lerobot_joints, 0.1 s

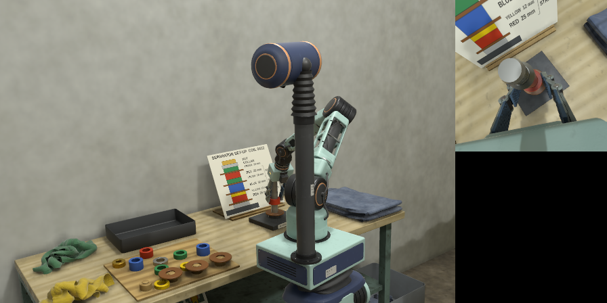R joints 80 51 55 102 111 -31 -146, 531 -374 984, 43 -18 -88, -39 -92 0, 52. Torso joints 424. Base. Camera -942 1148 1674, 74 -63 -22, -66 -75 -5
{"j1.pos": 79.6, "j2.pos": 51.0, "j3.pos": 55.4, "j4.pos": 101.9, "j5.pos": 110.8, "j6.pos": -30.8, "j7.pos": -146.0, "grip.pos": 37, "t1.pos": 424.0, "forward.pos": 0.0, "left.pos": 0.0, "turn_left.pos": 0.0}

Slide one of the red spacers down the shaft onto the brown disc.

{"j1.pos": 76.8, "j2.pos": 52.6, "j3.pos": 50.8, "j4.pos": 102.0, "j5.pos": 107.1, "j6.pos": -27.4, "j7.pos": -142.4, "grip.pos": 30, "t1.pos": 423.4, "forward.pos": 0.0, "left.pos": 0.2, "turn_left.pos": 0.0}
